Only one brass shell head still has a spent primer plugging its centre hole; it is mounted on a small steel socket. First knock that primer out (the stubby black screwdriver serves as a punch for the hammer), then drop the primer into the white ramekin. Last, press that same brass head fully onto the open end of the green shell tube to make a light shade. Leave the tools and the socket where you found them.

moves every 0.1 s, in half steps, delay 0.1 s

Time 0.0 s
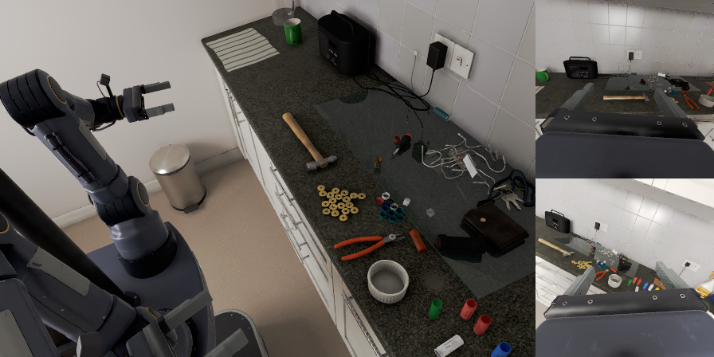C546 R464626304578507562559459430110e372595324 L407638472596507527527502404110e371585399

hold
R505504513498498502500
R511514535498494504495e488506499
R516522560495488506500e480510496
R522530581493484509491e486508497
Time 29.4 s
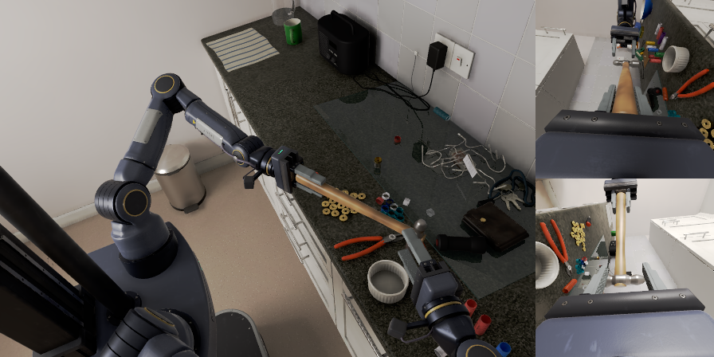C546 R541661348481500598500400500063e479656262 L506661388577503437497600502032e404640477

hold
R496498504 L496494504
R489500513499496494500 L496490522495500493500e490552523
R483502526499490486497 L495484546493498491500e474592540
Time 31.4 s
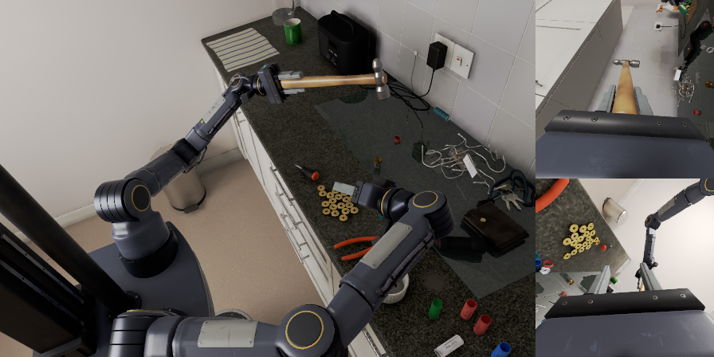C546 R518670395443544570427434482054e493651299 L502642474582474449522597486032e393702479

R473510552497480470500 L498488522
R473510552497478470500
R475510552497478470500 L498492496
R475512554497478470497 L496492496497500492500
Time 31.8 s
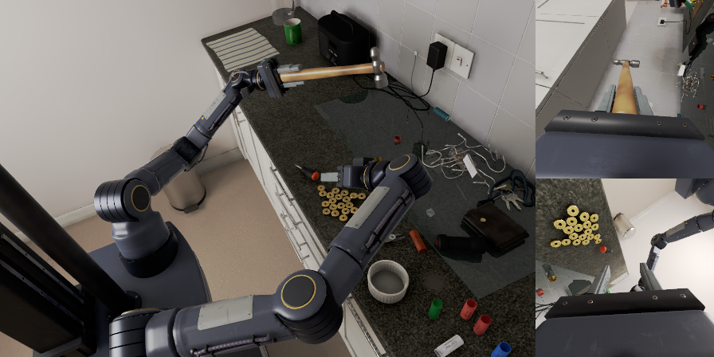C546 R512672407444558559418451470054e492647313 L502641479583472451523596485032e394700480

R472514556497478468500 L496494498495500491500
R472518559497478468495 L498494496495500491500
R474524562499480470500 L498494496
R476534564499480470494
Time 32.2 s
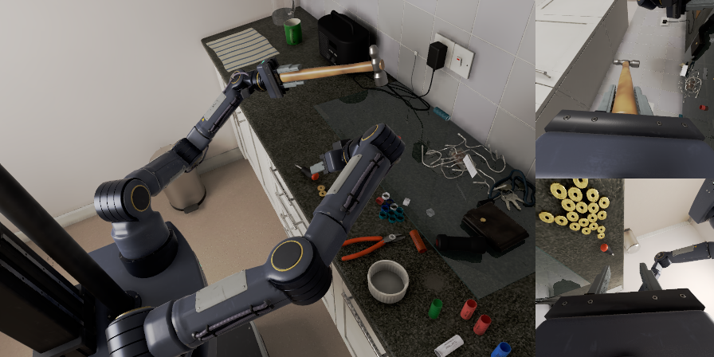C546 R507676420450572548415470457049e489643327 L502641479582470451525595484032e394702479

R473544570497478470500
R472550576497478470500 L498494496497500494500
R472556578497480470500
R474562578497480470500
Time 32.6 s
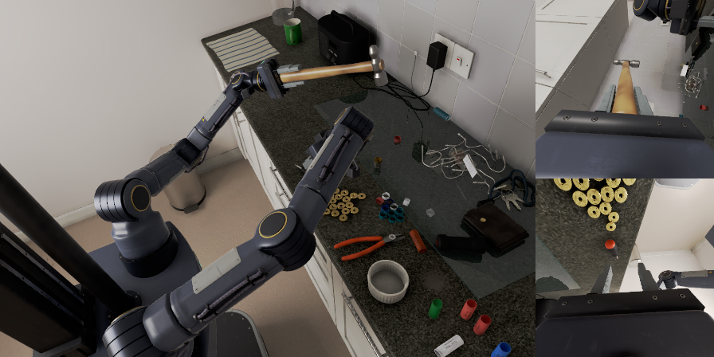C546 R501687436460583539418488443047e484645344 L502641479582470451526595484032e395702479

R477566564498482476500
R483570547500488482497
R492558521501494490500
R496542504
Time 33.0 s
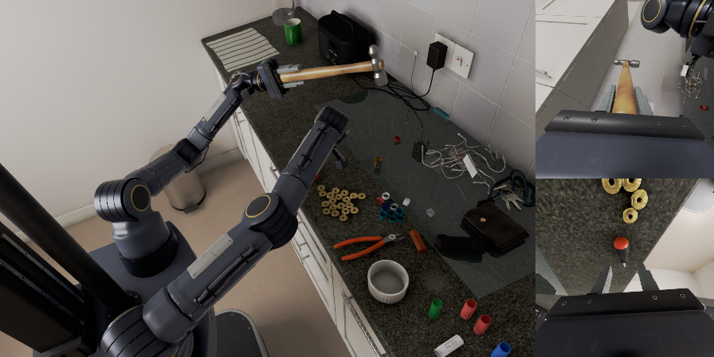C546 R497701449470589534425499434047e476651361 L502641479582470451526595484032e395702479

R500524496
R498508496
hold
hold
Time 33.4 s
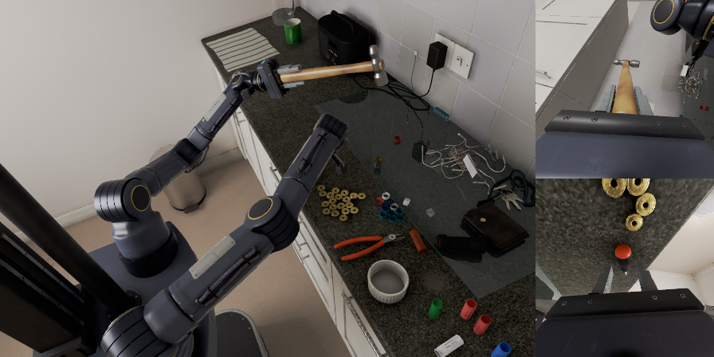C546 R497706450470589534425500434044e476654361 L502641479582470451526595484032e395702479

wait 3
L498492496
R499498492 L499490494
Re504508496
hold
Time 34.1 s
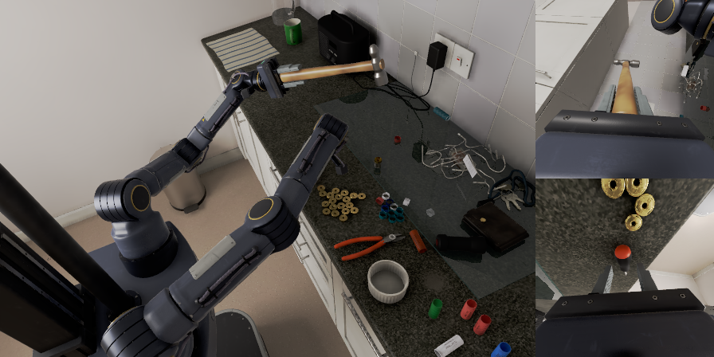C546 R497706449470589534425500434044e477653360 L502641479582470451526595484032e395702479

hold
hold
R498510496
R498520496
